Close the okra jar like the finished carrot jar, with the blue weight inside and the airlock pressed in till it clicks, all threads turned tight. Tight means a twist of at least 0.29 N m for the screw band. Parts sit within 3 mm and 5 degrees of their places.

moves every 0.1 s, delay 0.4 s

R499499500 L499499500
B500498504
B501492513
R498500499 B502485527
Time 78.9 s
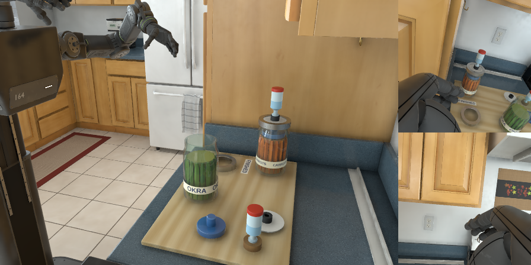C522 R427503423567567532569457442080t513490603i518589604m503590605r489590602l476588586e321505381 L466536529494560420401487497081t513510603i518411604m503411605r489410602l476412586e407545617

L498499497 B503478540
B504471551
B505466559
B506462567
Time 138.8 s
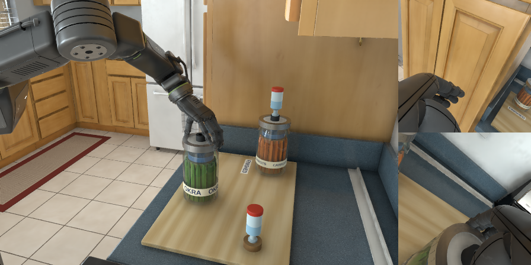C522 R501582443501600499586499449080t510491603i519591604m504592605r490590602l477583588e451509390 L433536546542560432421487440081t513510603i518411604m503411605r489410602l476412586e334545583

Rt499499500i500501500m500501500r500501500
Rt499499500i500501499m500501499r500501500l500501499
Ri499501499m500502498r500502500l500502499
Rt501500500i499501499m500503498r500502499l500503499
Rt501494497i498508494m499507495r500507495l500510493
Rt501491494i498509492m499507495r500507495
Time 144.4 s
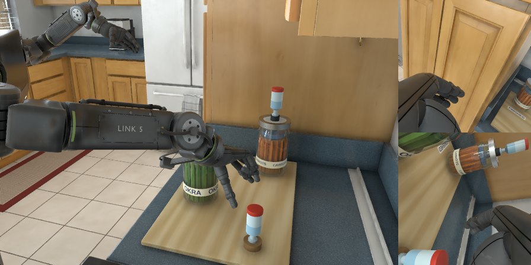C522 R522589393548584477551495586080t513490603i520589604m505590605r492534560l482532553e428533347 L433536545542560432421487440081t513510603i518411604m503411605r489410602l476412586e334545583

R508524496t500506500i500489500m500488500
R507522497t500505500i500499500m500498500
R505519497t501516498i500494500m500493499r500500498l500500498
R504515497t500501500i500496500m500496500r500501500l500499500
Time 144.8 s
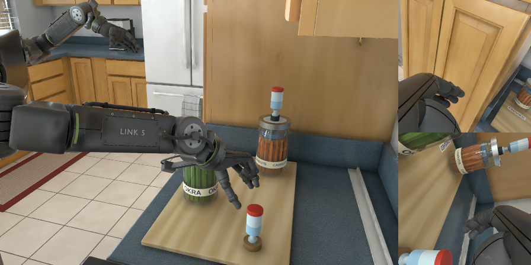C522 R523592393548584477551495586062t513504604i520579606m505579605r492534556l482533550e429533347 L433536545542560432421487440081t513510603i518411604m503411605r489410602l476412586e334545583

R503513498i500496499r500500501
R502510498i500499500r500500501l500500501
R502508499
R501505499
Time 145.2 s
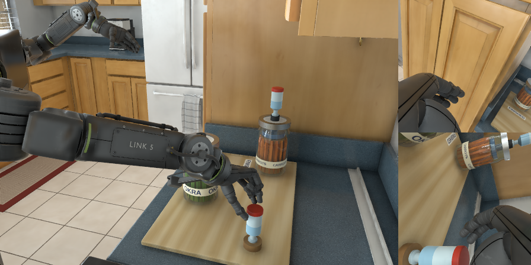C522 R526600392548585477551495586040t513517604i520570606m505569605r492534555l482533549e433535350 L433536545542560432421487440081t513510603i518411604m503411605r489410602l476412586e334545583

hold
hold
hold
hold
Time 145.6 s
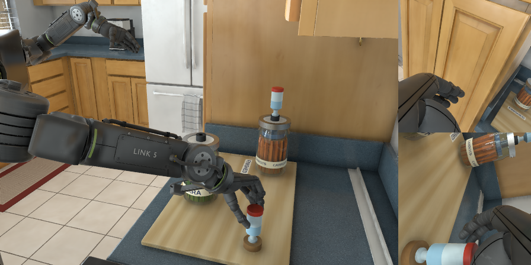C522 R527603391548584477551495586046t513510604i520569606m505568605r492534556l482533550e434536352 L433536545542560432421487440081t513510603i518411604m503411605r489410602l476412586e334545583

Rt500506500i500495500m500495500
hold
Ri500495500m500495500
Rt500504500i500494500m500495500
Rt500504500i500494500m500495500
Ri500494500m500495500
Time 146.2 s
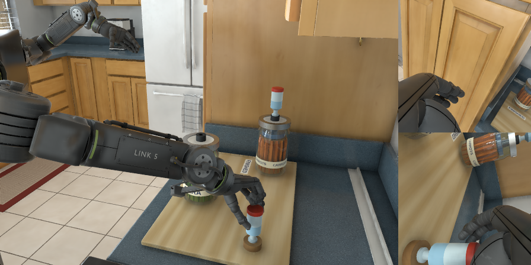C522 R527604391548584477551495586041t513512604i520566606m505566605r492534556l482533550e434536352 L433536545542560432421487440081t513510603i518411604m503411605r489410602l476412586e334546583

Rt500504500i500494500m500495500
Rt500499500i500494500m500500499
Rt500504499i500498499m500499499
Rt501510498i500497499m500497499r500500498l500500498
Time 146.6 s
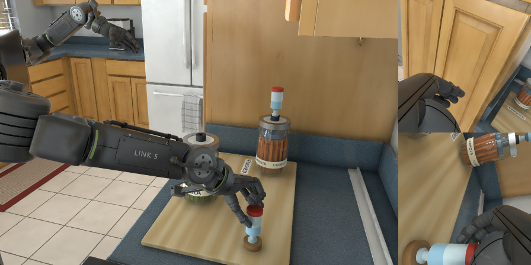C522 R527604391548584476551495586029t513517604i520559606m505560605r492534556l482533550e434536352 L433536545542560432421487440081t513510603i518411604m503411605r489410602l476412586e334545583

Rm500496499l501500498
Ri499496499r500500497
R499495500i499495499m500495499l501500498
R499489500r500500498
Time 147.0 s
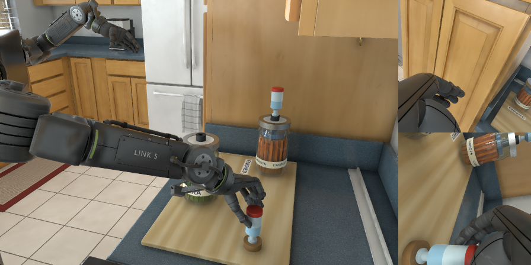C522 R527604391548584477551495586028t513517604i520557606m505559605r492534556l482533550e434536352 L433536545542560432421487440081t513510603i518411604m503411605r489410602l476412586e334545583

R498478502501499500500r500500498l500500498
R495466506
R491455512500498500500r500500498l500500498
R487447518500498500500
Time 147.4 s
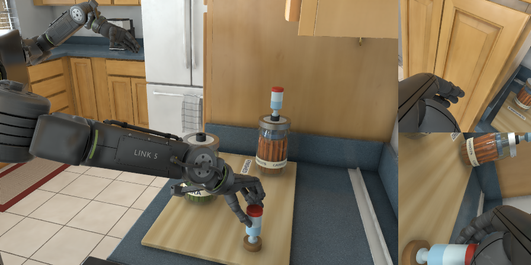C522 R527603391548584476551495586027t513518604i520557606m505558605r492534553l483533547e434536352 L433536545542560432421487440081t513510603i518411604m503411605r489410602l476412586e334545583

R484444524500497500500t500510498r500500498l500501498
R482445528500497500500t500511498i500495498m500495498r500501498
R480447532500497500500t500512498i499494498m500494498
R478449536500497500500l500501499
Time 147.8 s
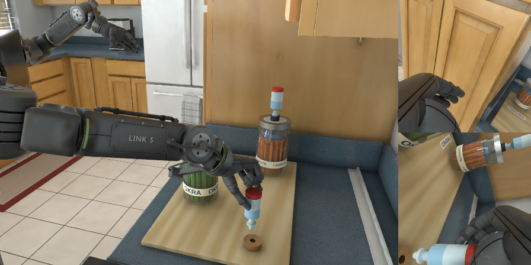C522 R525592394548585478550494586026t513518604i520557606m505558605r492534550l482533545e432534350 L433536545542560432421487440081t513510603i518411604m503411605r489410602l476412586e334546583

R476452539500497500500t501513497r500501499
R474456542500496500500
R473461544
R471466547500497500500e511483513
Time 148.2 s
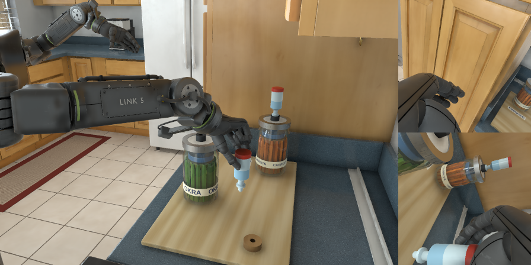C522 R520574404549585479547494588026t513518604i520556605m505558605r492534548l482534544e429530348 L433536545542560432421487440081t513510603i518411604m503411605r489410602l476412586e334545583

R470474550500497500500r499501499e513481516
R469482552500496500500
R470492548t501511498i500495499
R475500541500497500500t501512497i500494499
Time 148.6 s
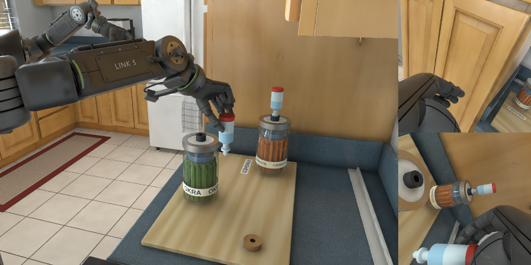C522 R512560418550584481544494590026t513518604i520556605m505558605r492535548l482535543e430526349 L433536545542560432421487440081t513510603i518411604m503411605r489410602l476412586e334545583

R482504528
R489503515t501511498i499495499
Rt501509498i499496499m500495498
R498500501
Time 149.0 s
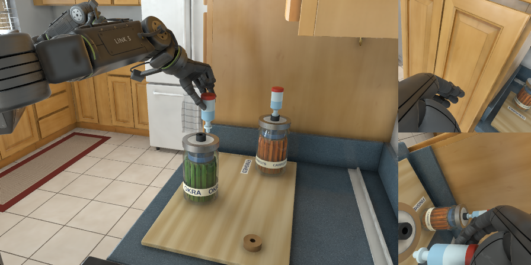C522 R502554435551584482541495591026t513518604i520557605m506558605r491536547l482535543e435521355 L433536545542560432421487440081t513510603i518411604m503411605r489410602l476412586e334545583

hold
Rm499496499
hold
hold
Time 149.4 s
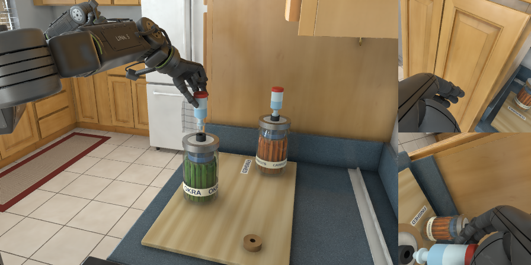C522 R499555440551584483540495592026t513518604i520556605m506558605r491536547l482535543e438520358 L433536545542560432421487440081t513510603i518411604m503411605r489410602l476412586e334545583

R499504500499500501500
R500508500498500503500
R500510501
R500510500
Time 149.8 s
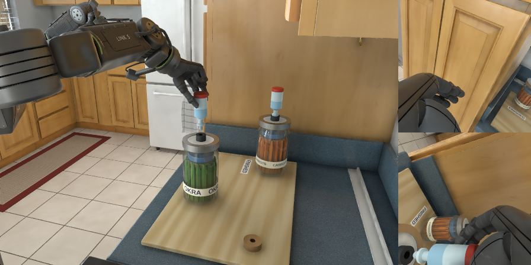C522 R499555441551584483540495592026t513518604i520557605m505558605r491536547l482535543e438520358 L433536545542560432421487440081t513510603i518411604m503411605r489410602l476412586e334545583

R500509500
R499508499
R499507499
R499506499
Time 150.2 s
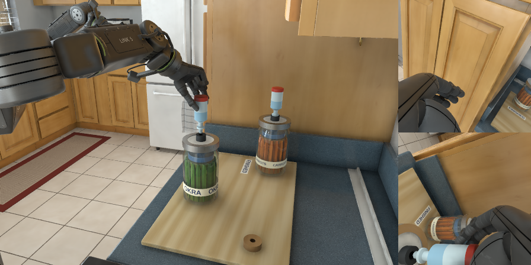C522 R499558441549585482540497592026t513518604i520557605m505558605r491536547l482535543e439520359 L433536545542560432421487440081t513510603i518411604m503411605r489410602l476412586e334545583

hold
Rt500509498
hold
hold
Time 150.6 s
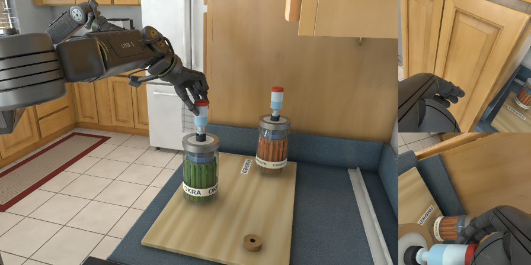C522 R499561441549585482540497592026t513518604i520557605m505558605r491536547l482535543e439521359 L433536545542560432421487440081t513510603i518411604m503411605r489410602l476412586e334545583

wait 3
R499500499
hold
hold
Rt500504499i500498499m500497499
Rt501500500i501500500m500499500
Rt500499500i500501500m500501500
Rt500499500i500502500m500502500
Rt500498500i499503500m500503500
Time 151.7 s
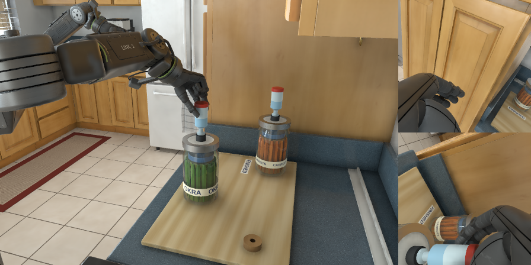C522 R499562441549585482540497592026t513518604i520557605m505558605r491536547l482535543e439521359 L433536545542560432421487440081t513510603i518411604m503411605r489410602l476412586e334545583

Rt500497500i500503500m500503500
R499499499t500492500i500511500m500509500r500500502l500500501
Ri500511500m500510500r500499503l500498505
Rr501497504l500499503
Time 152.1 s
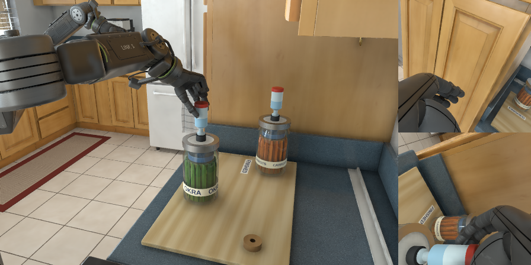C522 R499562441549585482540497592030t513516604i520558605m505559605r491536547l482535543e439521359 L433536545542560432421487440081t513510603i518411604m503411605r489410602l476412586e334545583

Rr500499505
Rl501500501
Rr500501503
R499494498r500500502l500500501
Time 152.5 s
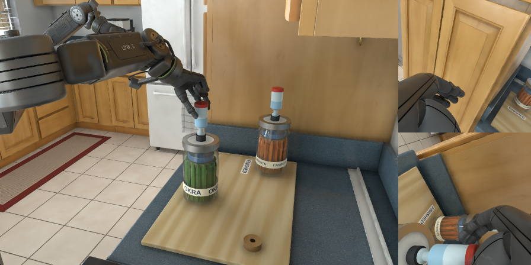C522 R499562441549585482540497592047t513509604i520569605m505569605r491535549l482534546e439521359 L433536545542560432421487440081t513510603i518411604m503411605r489410602l476412586e334545583

R498485498501500501500l500500501e498493500
R498480496504499504500l500500501e495492497
R498480495509499508500r500500501l500500501
R499482493513499512500l500500501
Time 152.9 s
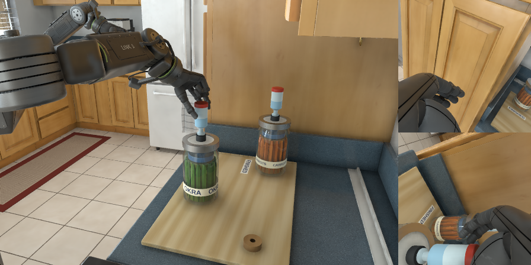C522 R499561441549585482540497592050t513508604i520571605m505571605r492534554l482533547e439521359 L433536545542560432421487440081t513510603i518411604m503411605r489410602l476412586e334545583

R499484491516499514500l500500501
R498486490517498516500
R497488487517498516500
R496492486517498516500
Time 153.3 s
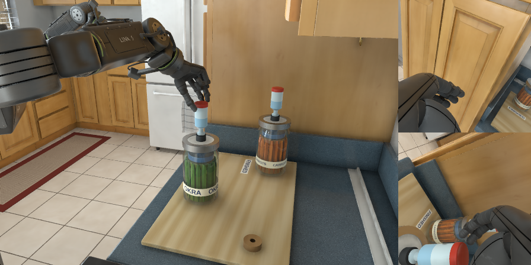C522 R499556440544589487539494592050t513508604i520571605m505571605r492534555l482533548e437519358 L433536545542560432421487440081t513510603i518411604m503411605r489410602l476412586e334545583

R496497485517498516500
R496503486515499514500
R497510488511499510500
R497514492507499506500
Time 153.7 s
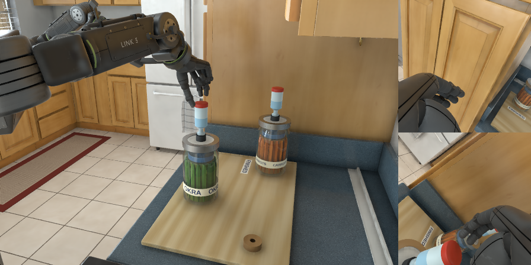C522 R498552437527596505539484590050t513508604i520571605m505571605r492534556l482533549e435522354 L433536545542560432421487440081t513510603i518411604m503411605r489410602l476412586e334545583

R498514495
R498512498
R498511499
R498513499
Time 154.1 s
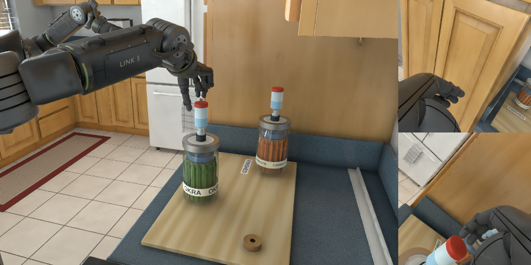C522 R496553433513597521541475588050t513508604i520571605m505571605r492534556l482533549e432526351 L433536545542560432421487440081t513510603i518411604m503411605r489410602l476412586e334545583

R499515499m501498501
R500516499i500498500
R500515499498500502500i500496500m501494502
Ri500494500m501492502
